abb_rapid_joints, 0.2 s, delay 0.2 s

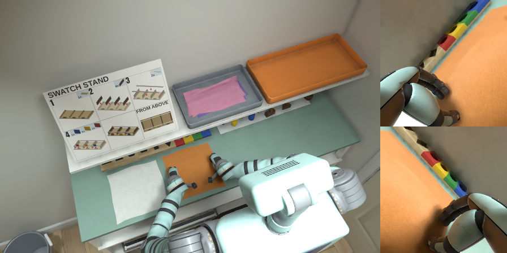R joints 39 13 -76 68 12 -69 110, 456 -20 15, 14 0 -99, 99 -2 14, 30, tips 12 19 104, 18 61 105, 3 61 105. L joints 16 26 -43 81 6 -51 70, 460 179 15, 14 0 -99, -99 3 -14, 30, tips 12 -19 104, 17 -61 105, 3 -61 105. Torso joints 393. Base. Camera -153 259 1449, 51 -15 -85, -34 -94 -4
T_ROB_R: MoveAbsJ [38.6,13.1,-75.6,67.9,12.2,-69.4,110.1], vmax, fine, tool0;
T_ROB_R: g_MoveTo 29.5;
T_ROB_R: Set_thumb [12.2,18.9,103.9];
T_ROB_R: Set_index [17.9,60.9,105.1];
T_ROB_R: Set_middle [3.4,61.0,105.3];
T_ROB_L: MoveAbsJ [15.5,25.8,-42.5,81.3,5.7,-51.2,69.9], vmax, fine, tool0;
T_ROB_L: g_MoveTo 30.0;
T_ROB_L: Set_thumb [12.5,-18.6,103.9];
T_ROB_L: Set_index [17.4,-61.2,105.4];
T_ROB_L: Set_middle [3.4,-61.1,105.0];
Set_torso [392.7];
Set_base [0.0,0.0,0.0];

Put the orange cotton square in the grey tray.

T_ROB_R: MoveAbsJ [39.1,12.5,-75.8,65.9,11.9,-68.0,109.9], vmax, fine, tool0;
T_ROB_R: g_MoveTo 32.3;
T_ROB_R: Set_thumb [13.2,16.7,104.6];
T_ROB_R: Set_index [17.9,61.0,105.1];
T_ROB_R: Set_middle [3.4,60.7,105.3];
T_ROB_L: MoveAbsJ [16.4,25.3,-42.6,79.5,5.3,-50.1,69.8], vmax, fine, tool0;
T_ROB_L: g_MoveTo 31.9;
T_ROB_L: Set_thumb [12.5,-16.7,104.9];
T_ROB_L: Set_index [17.4,-61.3,105.4];
T_ROB_L: Set_middle [3.5,-61.2,104.9];
Set_base [0.1,-0.1,0.0];
